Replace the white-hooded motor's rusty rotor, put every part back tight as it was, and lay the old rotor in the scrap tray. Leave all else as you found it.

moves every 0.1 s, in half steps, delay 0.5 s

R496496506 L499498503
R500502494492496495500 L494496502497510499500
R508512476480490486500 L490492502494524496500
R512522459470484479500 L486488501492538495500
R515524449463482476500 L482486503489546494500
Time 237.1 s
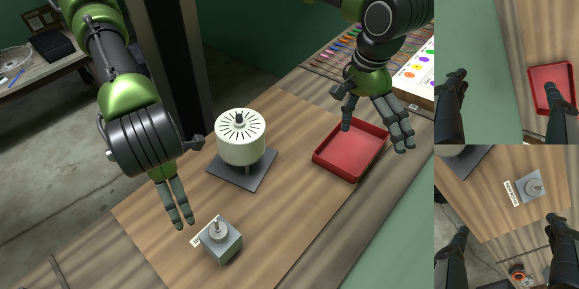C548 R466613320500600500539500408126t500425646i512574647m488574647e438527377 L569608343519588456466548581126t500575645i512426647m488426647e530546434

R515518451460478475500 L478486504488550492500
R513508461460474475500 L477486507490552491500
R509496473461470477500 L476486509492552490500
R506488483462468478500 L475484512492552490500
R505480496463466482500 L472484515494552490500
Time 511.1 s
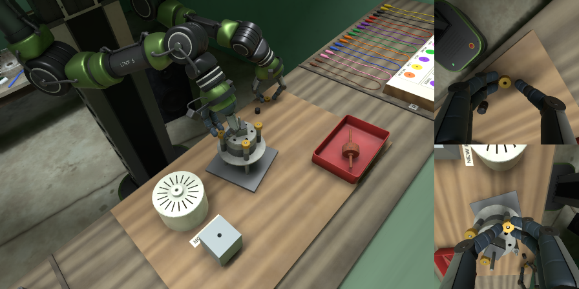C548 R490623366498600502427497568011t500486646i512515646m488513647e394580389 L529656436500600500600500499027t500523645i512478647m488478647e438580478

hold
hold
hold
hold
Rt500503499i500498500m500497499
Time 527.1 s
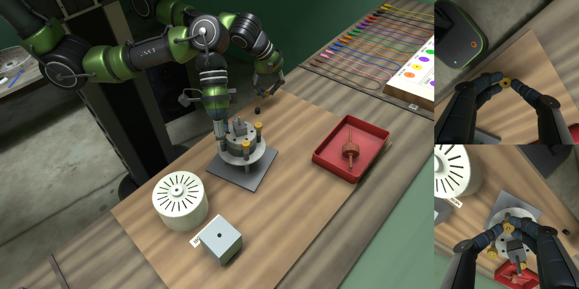C548 R490624366500600500498500600010t500486644i512513646m488514646e404578390 L527648434500600500600500501012t500515645i512486646m488486646e438580480

R457462457500490500500i500510500 L439424393499474503500
R431478428500484500500 L436426392499474503500
R411502408500480500500 L436428390499474503500
R403518398499476498500 L436436390501474502500
R401528395499474498500 L442456400501476502500
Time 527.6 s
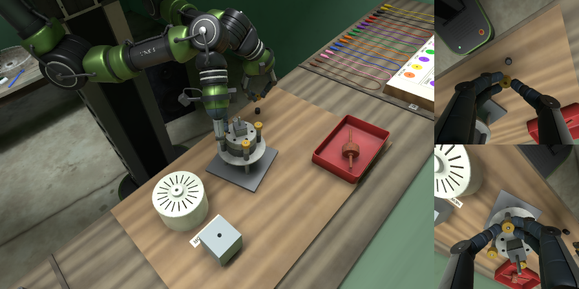C548 R489623365500600500499500600022t500480645i512519646m488520647e404578390 L517635414499600500599501517012t500515645i512486646m488486646e447581479

R402530397500476500500 L450478416501480502500
R413528407498478501500 L466492445
R428524425498482501500
R451516452
L497500499
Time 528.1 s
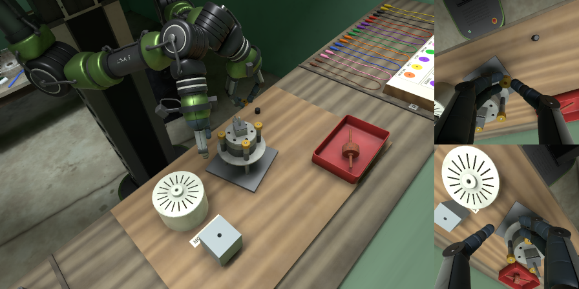C548 R478620352500600500488500599041t500470646i512529646m488529647e393581388 L506621393499600499594502534012t500515645i512486646m488486646e457582465

hold
hold
hold
R500516500 L500504500
R501532502 L500510500
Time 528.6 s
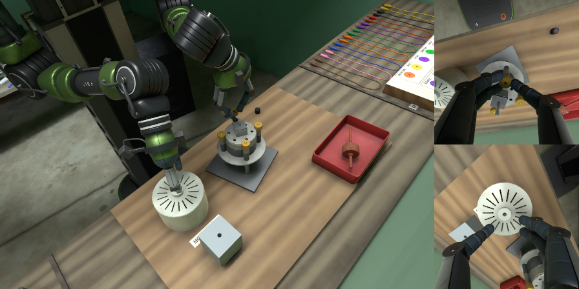C548 R462625335500600500474500597041t500470646i512529646m488529647e381582389 L499618381498600500591502542012t500515645i512486646m488486646e460581455

R499544503 L499514503498498501500
R501546502 L499516503
R499540503 L499518503
R498530501 L499516503500502500500
R498518501 L498512501500516500500
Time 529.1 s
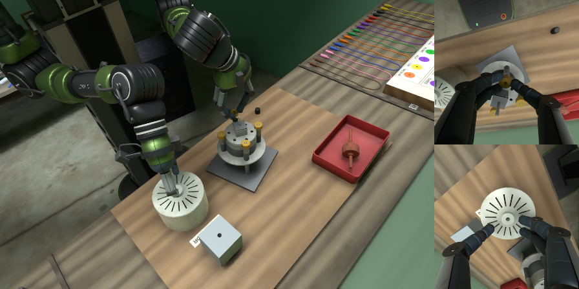C548 R461627333500600500474500596041t500470646i512529646m488529647e380582390 L499619381498600499591502542012t500515645i512486646m488486646e460581455

L498506501500532500500
L498502501500544500500
R499500503 L498500501500552500500
L500500500500554500500
L500500500499550498500
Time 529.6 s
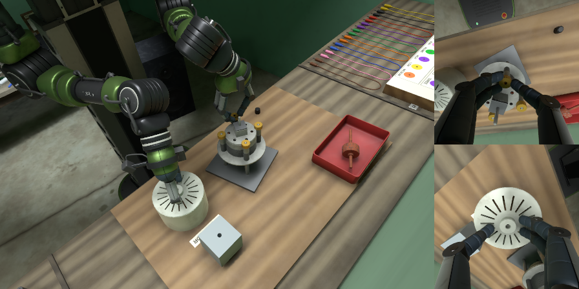C548 R461635333500600500474500596041t500470646i512529646m488529647e380582390 L499622381497600499590503543012t500515645i512486646m488486646e459581455

L500500500499536498500
hold
L498500501498510501500
hold
hold
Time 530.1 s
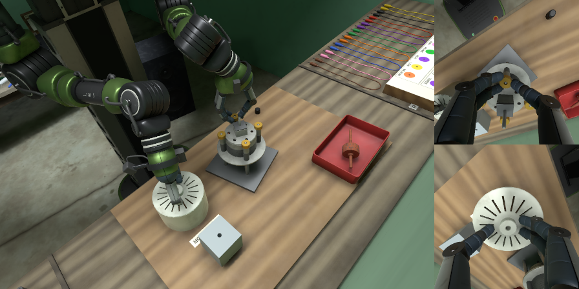C548 R461635333500600500474500596041t500470646i512529646m488529647e380582390 L499623381497600500599503513011t500515645i512486646m488487646e458582459

L498500501500500500500
Lt500495499i500505499m500502500
Lt500498500i500502500m500501500
Lt500501500i500499500m500499500
Lt500502500i500498500m500498500
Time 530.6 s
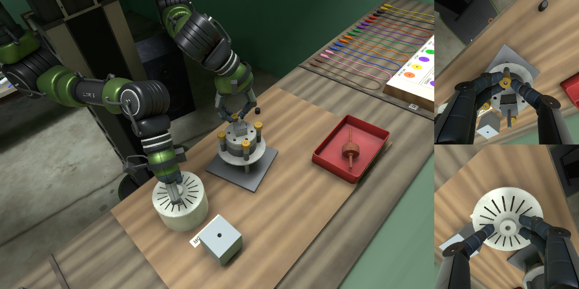C548 R461635333500600500474500596041t500470646i512529646m488529647e380582390 L499623381497600500600503501011t500515645i512486646m488487646e457582462

Lt500503500i500497500m500496500
hold
L499498503
Li500498500m500498500
L498498501t500501500
L497500493500500496500
L497500482500500494500t500501500
L509500479
L521500483
L524498506
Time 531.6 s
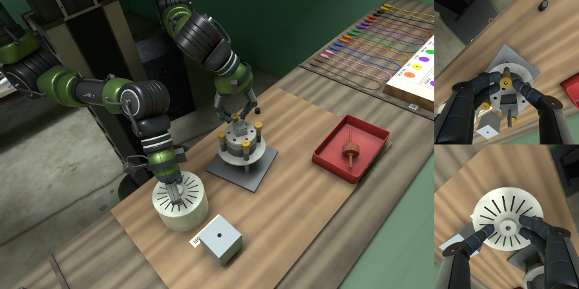C548 R461635333500600500474500596041t500470646i512529646m488529647e380582390 L499623381497600500600503501019t500519646i512482647m488482647e457582462

L516498530i500503499
L509500550i500507498
L499500558i500510497
L472500543i500510497
L449500518i500504499m500508498
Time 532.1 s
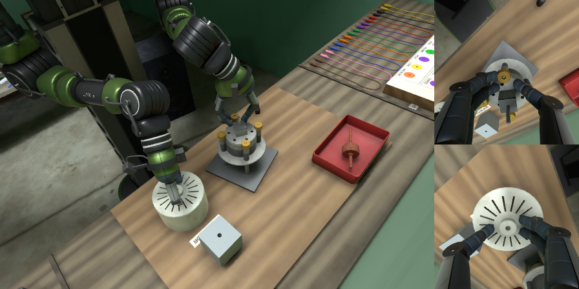C548 R461635333500600500474500596041t500470646i512529646m488529647e380582390 L501623378500600500600500501024t500520646i512476648m488481647e458582460

L454500486i500500501m500509498
L474500461i500498501m500503499
L490498446m500501500
L497498437m500499500
L519498456t500493498
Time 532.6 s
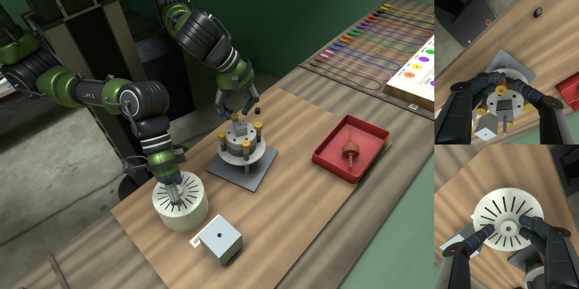C548 R461635333500600500474500596041t500470646i512529646m488529647e380582390 L500623385500600500600500501023t500520646i512483646m488477648e456582466

L542498488t500492498
L545498523t500497499
L529498547t500500501
L513500561t500501500
L501500564i500508498
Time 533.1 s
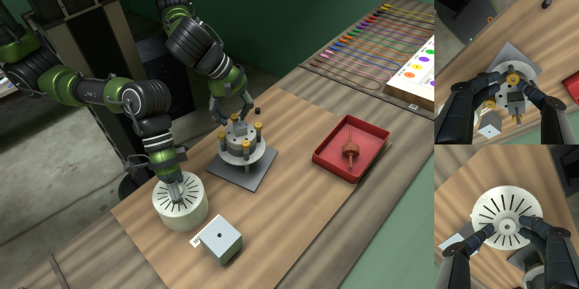C548 R461636334500600500474500596041t500470646i512529646m488529647e380582390 L496623378500600500600500501025t500523646i512481647m488482646e457582461

L474500542t500501500i500508498
L450500515i500503499m500508498
L454498481m500508498
L474500461i500499500m500503499
L490498446m500500501
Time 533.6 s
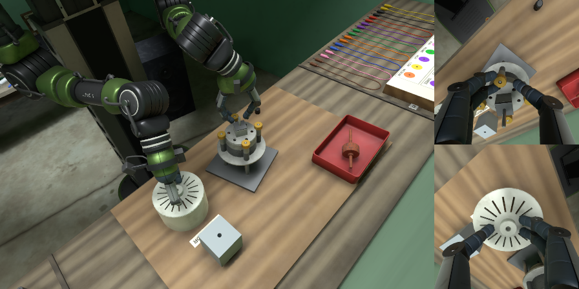C548 R461635333500600500474500596041t500470646i512529646m488529647e379582390 L502623382500600499600500501025t500519645i512477647m488477647e458582462

L497498437t500497499
L520500458t500493498
L543500490t500492498
L544498524t500497500
L529498547t500500501m500500499
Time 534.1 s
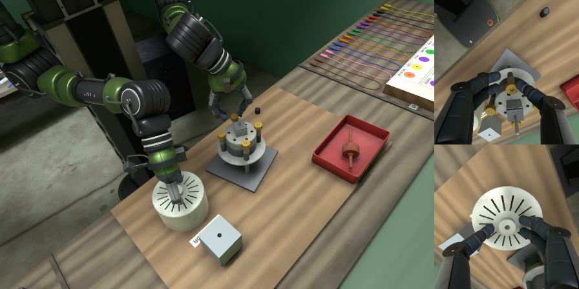C548 R461635334500600500474500596041t500470646i512529646m488529647e380582390 L496623383500600500600500501026t500525646i512482646m488482646e456582465

L513498561i500503500
L501500562t500501500i500508499
L474500542i500508499
L450500515i500503499m500508498
L455498483m500508499
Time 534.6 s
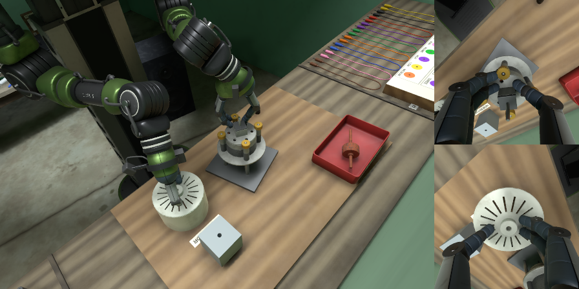C548 R461636333500600500474500596041t500470646i512529646m488529647e379582390 L501623378500600500600500501023t500519645i512476647m488481647e458582459

L474498461i500499500m500503500
L489498444
L497498437m500499500
L519500456t500493498
L543500490t500493498
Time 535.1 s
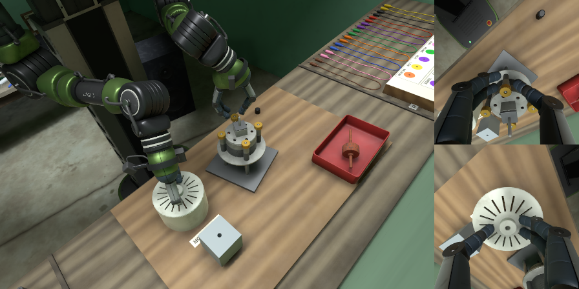C548 R461635333500600500474500596041t500470646i512529646m488529647e380582390 L498623385500600500600500501022t500520645i512482646m488480646e456582467

L544498524t500498499
L529498547
L513498561
L501500562t500501501i500508498
L474500542i500508498
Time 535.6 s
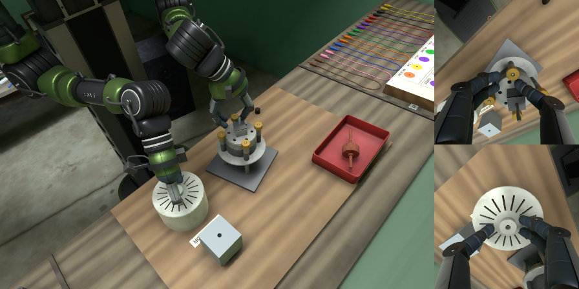C548 R461636333500600500474500596041t500470646i512529646m488529647e380582390 L498623376500600500600500501022t500520645i512481647m488481646e458582459

L450500515i500503499m500508498
L454500481m500509498
L474500461i500499501m500503500
L490498446i500499500
L497498437t500497499m500499500
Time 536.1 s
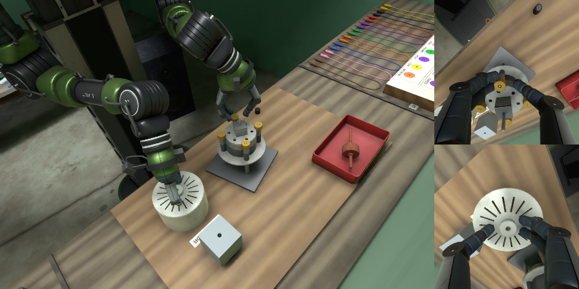C548 R461635333500600500474500596041t500470646i512529646m488529647e379582390 L501623384500600500600500501026t500520645i512480647m488473648e457582464

L518498457t500493498m500499500
L543498490t500492498
L544498524t500498499
L529498547
L513500561t500501500
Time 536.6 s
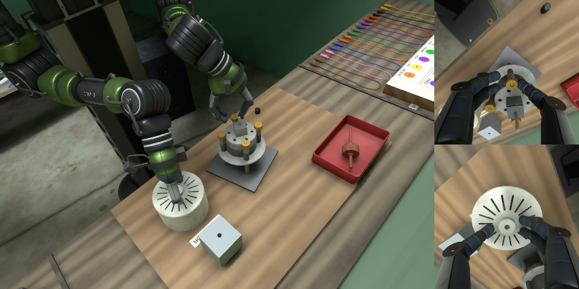C548 R461635334500600500474500596041t500470646i512529646m488529647e380582390 L497623380500600500600500501027t500526647i512481647m488482647e457582463

L503500563i500508499
L474500542i500508499
L450500515i500503499m500508498
L452498482i500500499m500509498
L474498461i500499500m500503499
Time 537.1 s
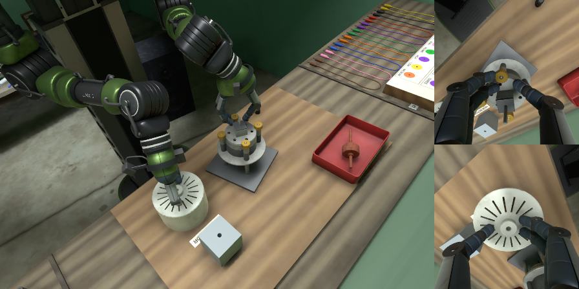C548 R461635333500600500474500596041t500470646i512529646m488529647e379582390 L502623380500600500600500501024t500519645i512474648m488481646e458582460

L490498446
L497498437t500497500m500499501
L519500456t500493499
L542500488t500493498
L544498524t500498499
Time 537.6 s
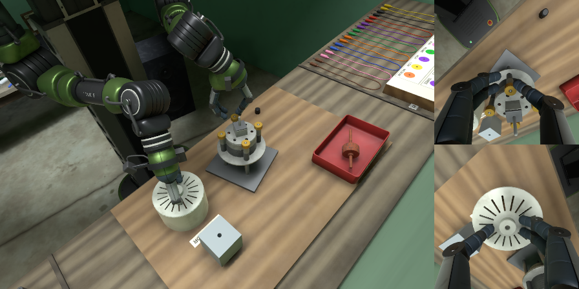C548 R461635334500600500474500596041t500470646i512529646m488529647e380582390 L496623384500600500600500501022t500521645i512482646m488482646e456582467

L529498547
L513498561t500501501
L502500561i500508499
L474500542i500508498
L450500515i500503499m500508497
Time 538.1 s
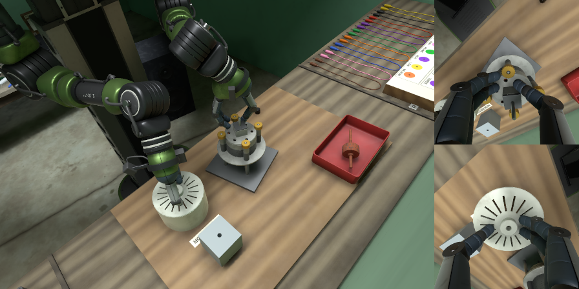C548 R461636333500600500474500596041t500470646i512529646m488529647e380582390 L500623376500600500600500501021t500519645i512481646m488481647e458582458

L453500484i500500499m500509497
L474500461i500499501m500503499
L490498446m500500501
L495498438t500497499m500499501
L506500472t500493498
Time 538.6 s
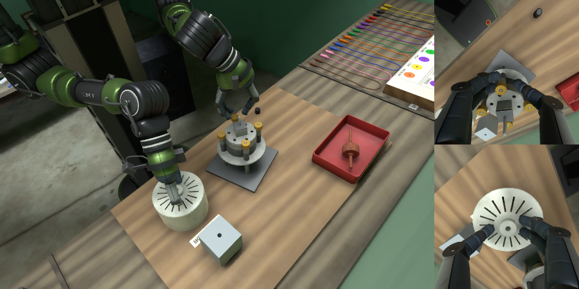C548 R461635333500600500474500596041t500470646i512529646m488529647e379582390 L500623386500600500600500501023t500520646i512482646m488477648e456582466

L520498512t500492498
L522498530t500497499i500500499
L516498526t500500499
Lt500501500
hold
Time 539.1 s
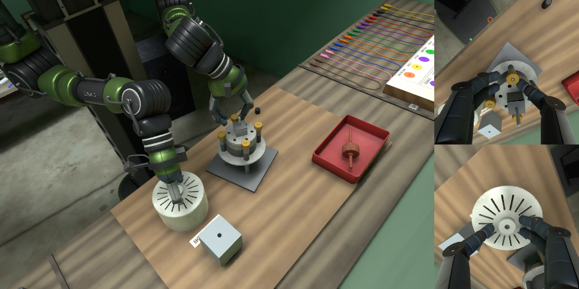C548 R461635334500600500474500596041t500470646i512529646m488529647e380582390 L496623378500600500600500501025t500524646i512481647m488481647e457582461

hold
L500498500
Rt500504500i500496500m500496500
Rt500512500i500488500m500488500 L497498493
R499498503499498498500t500512500 L496498484
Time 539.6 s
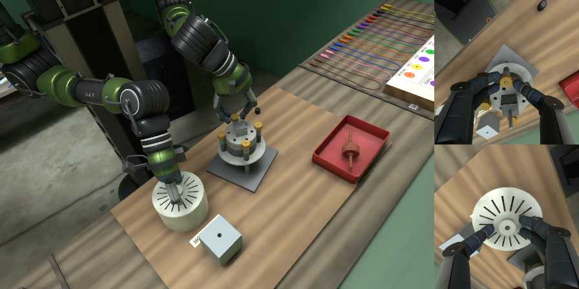C548 R461635334500600500474500596041t500470646i512529646m488529647e379582390 L499623381500600500600500501021t500520645i512481646m488481647e457582462

Rt500503500i500498500m500498500 L510498481
R498500501500500500500t500510496i500493498m500492498 L522500485
Rt500519491i500485494m500486494 L524500506
Rt500526487i500480492m500480492 L515498528
Rt500523489 L509500550i500508499
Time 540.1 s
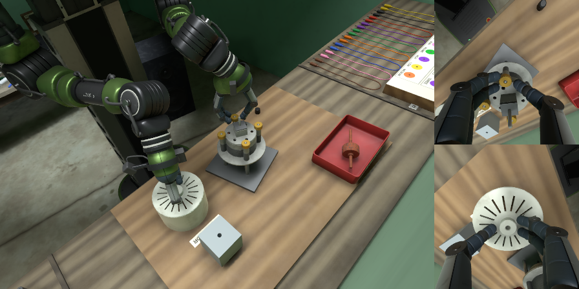C548 R461635333500600500474500596029t500477646i512523647m488523647e380582390 L499623380500600500600500501022t500520645i512481646m488481647e457582462

R501498502i500480493m500481493 L499500558i500511498
L472500543i500511498m500502499
L449500518i500504499m500508498
L454500486i500499500m500509497
R501496502 L474500461m500503499
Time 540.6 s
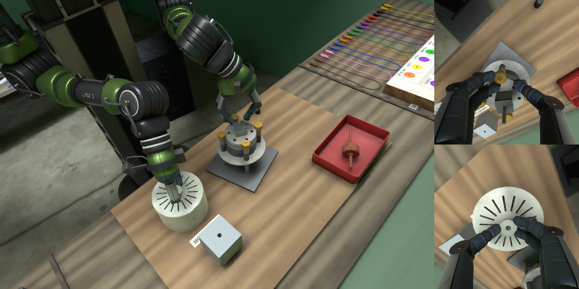C548 R461636333500600500473500596019t500483644i512519646m488519646e379582390 L502623380500600500600500501026t500520645i512473648m488481647e458582460

R500490500 L490498446
R497480499 L497498437m500499501
R497464499 L520498458t500493499
R496452500 L543498490t500492498
R497456503 L544498524t500497499
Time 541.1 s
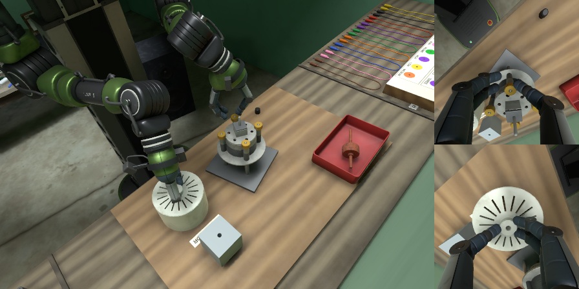C548 R461635334500600500473500596019t500483644i512519646m488519646e380582390 L496623384500600500600500501022t500521645i512483646m488482646e456582467

L529498547t500501500
L513500561t500501501
L503500563i500508499
L474500542i500508498
L450500515i500503500m500508498
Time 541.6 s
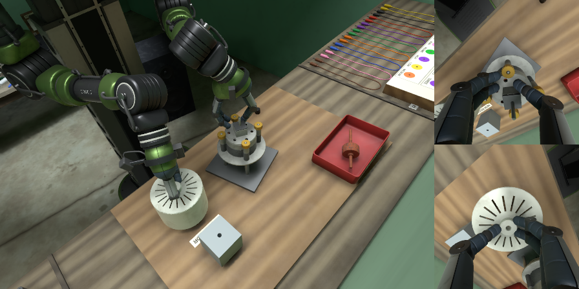C548 R461630333500600500474500596019t500483644i512519646m488519646e380582390 L500623376500600500600500501021t500519645i512481646m488481647e458582458

L452498482i500500499m500509498
L472500461i500499501m500503499
L490500446i500499500
L496498439t500497499m500499500
Rt500521491i500480491m500480492 L508500471t500493498
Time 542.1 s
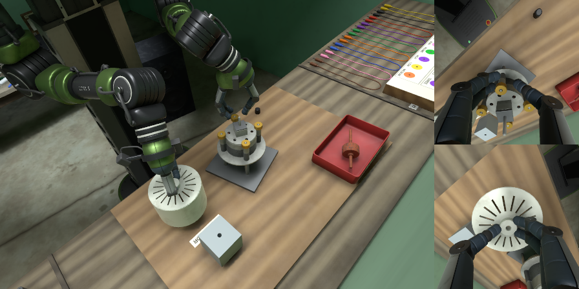C548 R461628333500600500473500596019t500483644i512519646m488519646e380582390 L500623386500600500600500501023t500520646i512482646m488477648e456582466

L520502512t500492497
L522502530t500496498
L516500526t500499500
Lt500501500
Lt500501501
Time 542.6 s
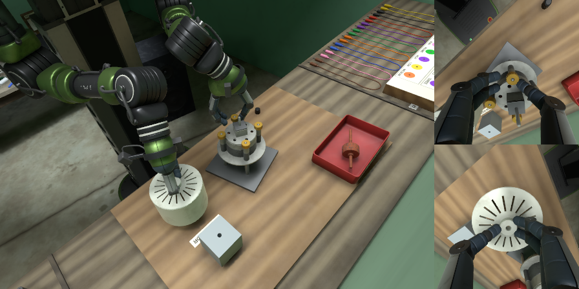C548 R461628334500600500473500596019t500483644i512519646m488519646e380582390 L496623378500600500600500501025t500524647i512481647m488482647e457582461

hold
hold
Lt500496500i500504500m500504500
Lt500495500i500505500m500505500
Lt500495500m500505500
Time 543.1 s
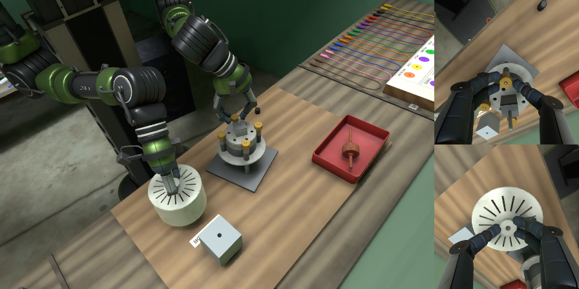C548 R461628334500600500474500596019t500482644i512518646m488519646e380582390 L499623381500600500600500501021t500519645i512481646m488481647e457582462

Lt500495500i500501500m500505500
Lt500500499i500499500m500505500
Lt500494497i500505498m500504498
L499500503t500485493i500514495m500511495
Lt500481491i500517493m500513493
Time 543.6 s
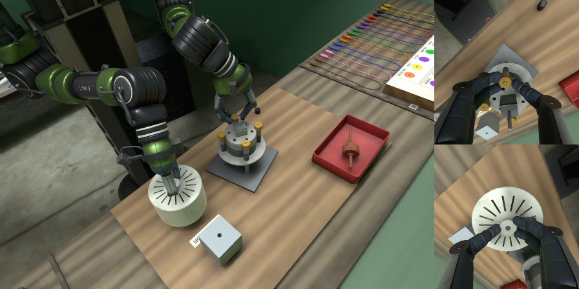C548 R461628333500600500474500596019t500482644i512518646m488519646e380582390 L499623381500600500600500501015t500516646i512484647m488484647e457582462

R496496500 L499498503500502500500t500482492i500515494m500512495
R478482498 L499498503500516500500i500515494
R455464496 L499498503500532500500
R433446494 L499498503500544500500
R418438493 L498498501499550498500t500481491i500517493m500513494
R422440494 L498498501499554498500t500479490i500519492m500515494
R434448496 L499498503499552498500t500477488i500521491m500517492
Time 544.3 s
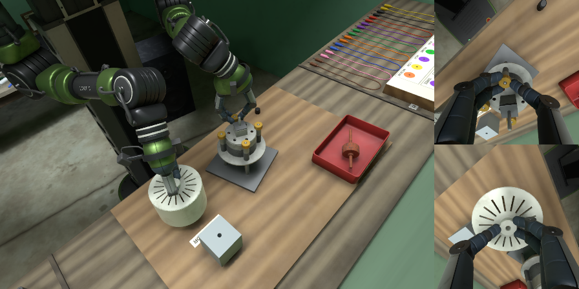C548 R461628333500600500473500596019t500482644i512518646m488519646e380582390 L500624381500600500600500501009t500513644i512485646m488488646e457582462

R456466498 L499498503500538500500
hold
Lm500516493
hold
hold
